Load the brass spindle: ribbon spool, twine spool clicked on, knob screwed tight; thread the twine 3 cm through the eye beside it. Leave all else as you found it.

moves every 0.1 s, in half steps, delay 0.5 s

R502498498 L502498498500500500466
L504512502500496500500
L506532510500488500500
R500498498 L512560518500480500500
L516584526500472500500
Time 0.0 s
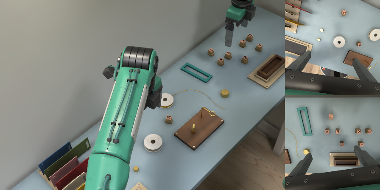C549 R568712496501600500559500581110e655671522 L489705404501600500558500582110e474661313

L516598526500466500500
L514602522502464500500e494542524
L510588512502468500500e496536516
L506566504502474500500e498530510
L502538500500484500500e498520504
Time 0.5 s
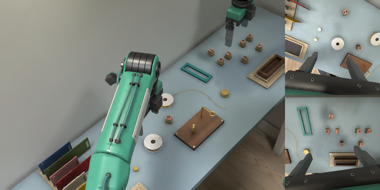C549 R568712496501600500559500581110e656671522 L491714407501600499549500587076e473664315

L500514500500492500500e500508506
hold
hold
L502496498
hold
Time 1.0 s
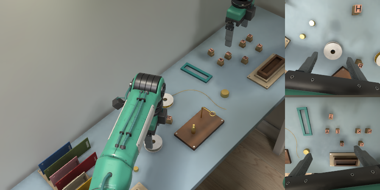C549 R568712496501600500559500581110e656670522 L493736411501600500523500597076e472674321

hold
L502498496
hold
hold
hold
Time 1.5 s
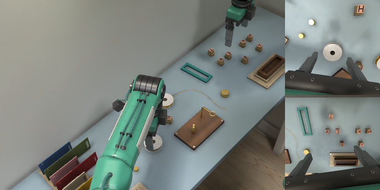C549 R568712496501600500559500581110e656671522 L493737412501600499521500598076e472675321

L500510498
L498524498
L498534498
L498538500502500502500
L500534500
L502526498
L502514498
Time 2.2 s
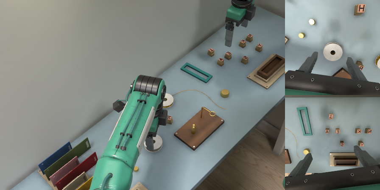C549 R568712496501600500559500581110e655671522 L493738411501600499521500598076e472675321

hold
hold
hold
hold
hold
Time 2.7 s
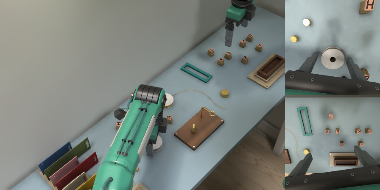C549 R568712496501600500559500581110e655671522 L493747411500600500521500598076e472680321

L500498498
hold
hold
L500498498500500500478
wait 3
L500488498
L500466498
L502442500e500472500
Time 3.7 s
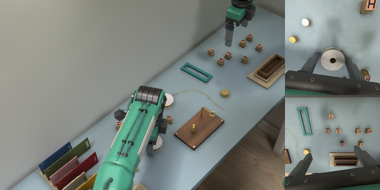C549 R568712496501600500559500581110e655671522 L493747412500600500521500598059e472680321

L508420500500498500500e502458504
L520418504500492500500e502460508
L540434506500484500500e504466520
L562454515500472500500
L584478521500462500500
L598492523500458500500
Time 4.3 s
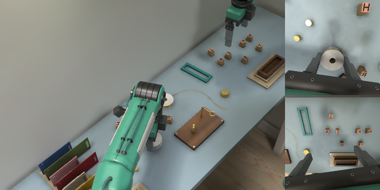C549 R568712496501600500559500581110e656670522 L492741412500600500521500598056e472677321

L598498523500458500500
L588498521500462498500
L564498515500470498500
L538498506500482500500
L518500500
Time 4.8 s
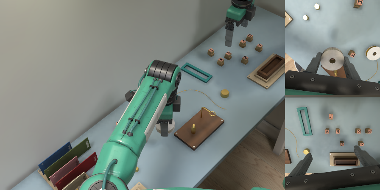C549 R568712496501600500559500581110e655671522 L505726415500600500502500600056e472668328

hold
L500500498502500498500
hold
hold
L500514498
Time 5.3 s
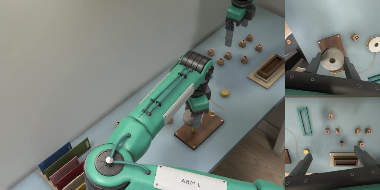C549 R568712496501600500559500581110e655671522 L524726420500600499473500596056e475666342

L500534498
L500546498e500518506
L500548498e500516506
L500546498500500502500e500522508
L500544496
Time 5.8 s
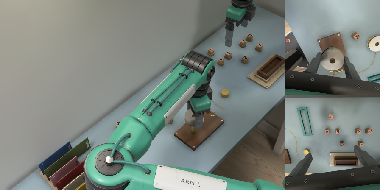C549 R568712496501600500559500581110e655671522 L525726420500600500472500596056e475667342

L500538496500500500497
L500530498500500500511
L502516498
L502504498
hold
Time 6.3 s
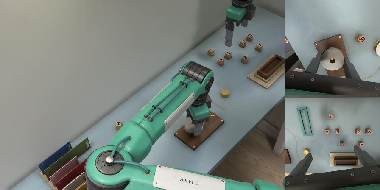C549 R568712496501600500559500581110e655671522 L525736420500600500472500596056e474671343

hold
hold
L500476498
L500450498
L496424502
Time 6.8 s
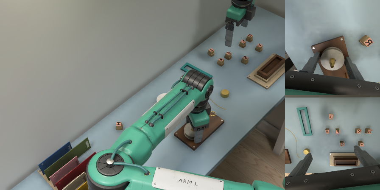C549 R568712496501600500559500581110e655671522 L525744420499600499472500596067e474675344

L490416512500500500509
L476436538
L461466566e512484538
L449488584e514498550
L443496592e516504554
L441502592e519508560
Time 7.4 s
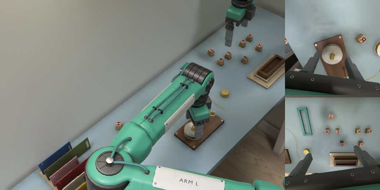C549 R568712496501600500559500581110e655671522 L525735421499600500472500596067e474671343

L445506590
L455522572
L468540552
L480550528
L492544510
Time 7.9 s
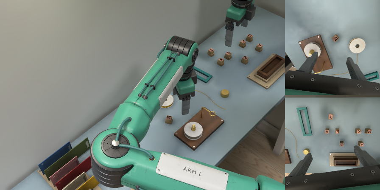C549 R568712496501600500559500581110e655670522 L514726438500600499472501596076e477667353

L500526500
hold
hold
hold
L500512496
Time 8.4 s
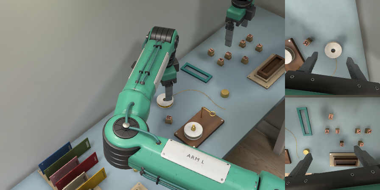C549 R568712496501600500559500581110e655671522 L503734455500600499472501596076e482672365

L502526496502500498500
L502536496e500516502
L502536498
L502532498
L502526498
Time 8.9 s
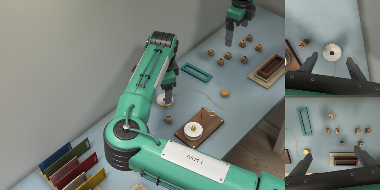C549 R568712496501600500559500581110e655671522 L503737455499600500472500596076e482674365

L500514498
L500504498
hold
hold
L500498498500500500466
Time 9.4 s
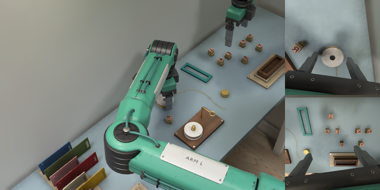C549 R568712496501600500559500581110e655671522 L504746455500600500472500596076e481678365

hold
hold
hold
L502486496
L502468496
L500444496
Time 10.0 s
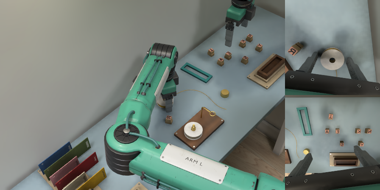C549 R568712496501600500559500581110e655671522 L503748455500600500472500596070e481679365

L502424494
L508418484
L516430470e494460480
L526452450
L541472432
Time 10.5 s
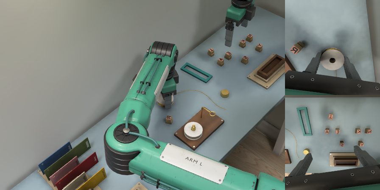C549 R568712496501600500559500581110e655671522 L504746455500600500472500596057e481678365

L549488418
L553496412
L553498410e484494448
L553500414e488490454
L545500426
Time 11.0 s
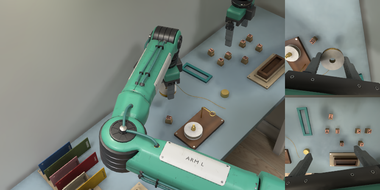C549 R568712496501600500559500581110e655670522 L507728450500600500472500596057e480669360

L534500444
L520500464
hold
hold
hold
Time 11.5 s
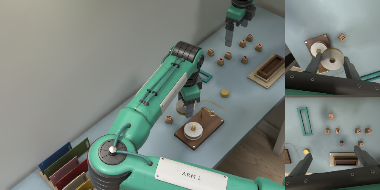C549 R568712496501600500559500581110e656670522 L520726428500600501472499596057e476666346

L502518498
L502538498500500502500
L500550496
L500550498
L500546498
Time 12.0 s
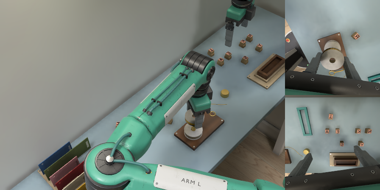C549 R568712496501600500559500581110e655670522 L525726420500600500472500596057e475666342

L500538498
L500530498
L502526498
L502524498
hold
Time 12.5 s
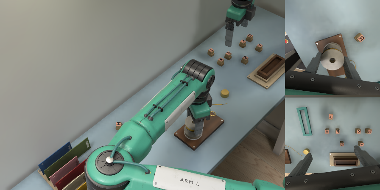C549 R568712496501600500559500581110e655670522 L525736420500600500472500596057e474671343

L502516498
L502508498
L502502498e502494504
L502496498
L502494498
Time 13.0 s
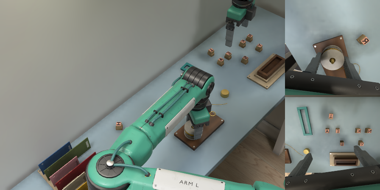C549 R568712496501600500559500581110e655670522 L525741420499600501472499596057e474674343

hold
hold
L502494500498500500510
hold
hold
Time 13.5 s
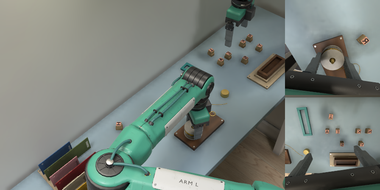C549 R568712496501600500559500581110e655671522 L525741420499600501472499596057e474673343

hold
R496502488500496500460 L500488496
R492508472500490500460 L500468496
R486518450500484500460 L494448494
R479526430500476500460 L484436490
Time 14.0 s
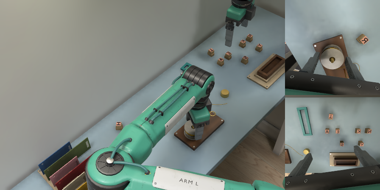C549 R568712496501600500559500581110e655671522 L525740420499600500472500596067e474673343

R473532416500472500477 L462444484
R471534410500468500500e430500501 L434468473
R473536408500468500500 L412488465
R475538412500468500500 L404498459
R479546426500472502500 L404500459
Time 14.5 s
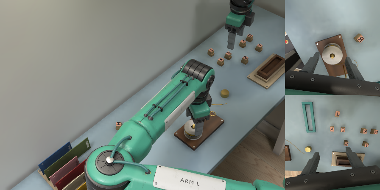C549 R566715489501600500551500586059e652671523 L524732420499600500472500596067e474670343

R484556446500476502500 L404498461e499506434
R492556468500482500500 L404498463e501504438
R496548484500486500500 L404498463e502504446
R498532494 L404498463e504504452
R500514498 L404498461
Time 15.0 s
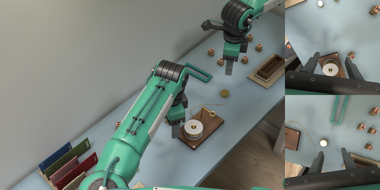C549 R558725467501600500525499597046e634672523 L504727412500600500472500596067e472668327

L404498463
L408498465
L422500469
L442500476
L468498486
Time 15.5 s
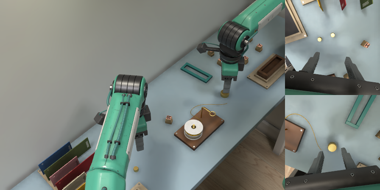C549 R556737461501600501513499599046e626678522 L481727404500600500472500596067e473669311

L488496494
hold
L502498500
hold
hold
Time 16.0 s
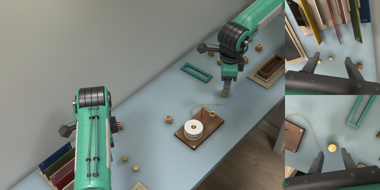C549 R556737461501600501513499599046e626679522 L458727394500600500472500596067e474672303

hold
R504498500
L504498502
hold
L502498500
hold
R502502498
R502518498
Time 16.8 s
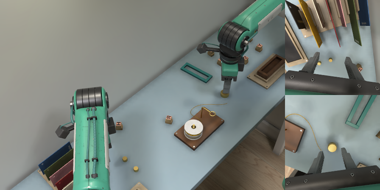C549 R556737461501600500513499599046e626679522 L458727394500600500472500596067e474672302

R500538498
R500546498
R500542498500500502500e498514500
R502524498e500506500
hold
R502500500
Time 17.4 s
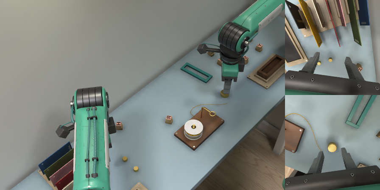C549 R556738461501600501513499599046e626680522 L458727394500600500472500596067e474672302

hold
hold
hold
R502498498500500500469
hold
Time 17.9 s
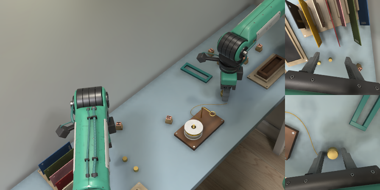C549 R556747461500600500513500599046e626683522 L458727394500600500472500596067e474671302

hold
hold
R502486500
R502464500
R500436496500498500500
R496414492500494500500
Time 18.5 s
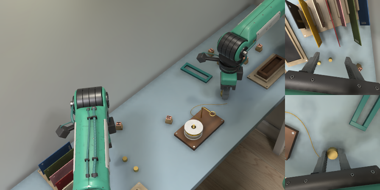C549 R556747461500600500513500599028e626683522 L458727394500600500472500596067e474671302

R484416478500484500500
R470438458500474500500
R455462438500460500500e412476473
R443482420500448500500e394488465
R435494409500442500500e384496455
R433500405500440500500e386498447
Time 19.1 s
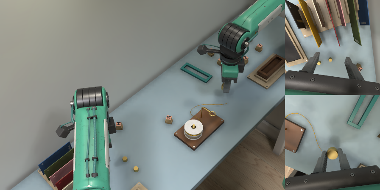C549 R556735460500600500511500599028e625678522 L458727394500600500472500596067e474671302

R433498407500440502500
R435498409500442502500
R445496424500450502500
R460498442500462500500
R476498464498476500500
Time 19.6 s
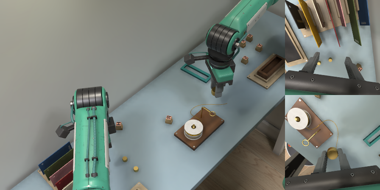C549 R543726443501600500473500596028e603672514 L458727394500600500472500596067e474671302

R492498486498490502500
hold
hold
R502498500500500500500
R502502500
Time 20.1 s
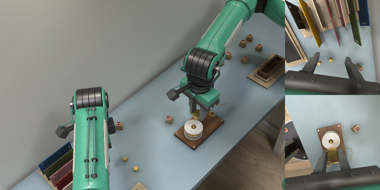C549 R527726422501600501432500573028e579672499 L457727394500600500472500596067e474671302

R500518502
R500532502500500502500
R500534502
R502528500
R502522500
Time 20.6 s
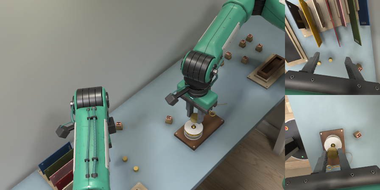C549 R526726420500600500428500570028e577673497 L458727394500600500472500596067e474671302

R502518500
R502510500
R502504500500506502500
R502504500498530502500
R502504500498560500500
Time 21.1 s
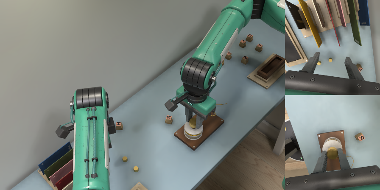C549 R525733420499600500428500570028e577677498 L458727394500600500472500596067e474671302

R502502500498588498500
R502502500498604498500e498498498
R502502500498612500500
R502502500498614500500
R502502500498612500500
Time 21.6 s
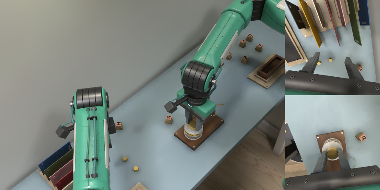C549 R525735420499600500431499572028e577678498 L458727394500600500472500596067e474671302

R502502500496612500500
R502502500496614500500
R502502500496614500500e504500504
R502502500498612500500
R502502500498614500500
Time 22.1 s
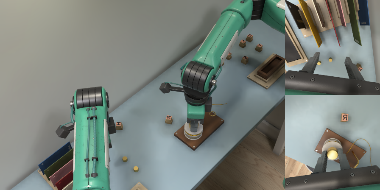C549 R525736420499600500520500598028e577677497 L458727394500600500472500596067e474671302

R502502500498614500500
R502502500498614500500
R502502500498614500500
R502502500498614500500
R502502500498614500500e500502500
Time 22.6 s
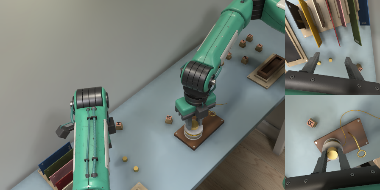C549 R525736420499600500594501535028e577677498 L458727394500600500472500596067e474671302

R502502500498614500500
R502502500498614500500
R502502500496612500500e500500498
R502500500496614500500 Le500500504
R502500500498614500500
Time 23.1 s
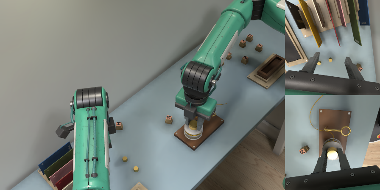C549 R526736420499600500579501439028e577678498 L458727394500600500472500596067e474671302

R502500500498614500500
R502500500498612500500
R502500500496612500500
R502500500496614500500
R502500500498612500500
